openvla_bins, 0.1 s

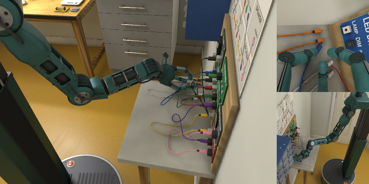R 214 -48 1042, 87 24 44, 39 23 -89, 22, tips 0 -20 152, 17 10 152, -17 10 152. Camera 746, -6 -72 -69

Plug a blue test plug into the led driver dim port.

134 128 129 128 127 126 37 128 128 128 128 128 128 128 128 128
